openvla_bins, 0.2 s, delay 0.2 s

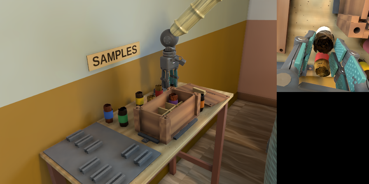R 160 -41 1093, 7 91 40, -81 28 -51, 39. Camera 507, -6 -91 -40

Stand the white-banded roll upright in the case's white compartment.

127 100 111 129 121 123 81
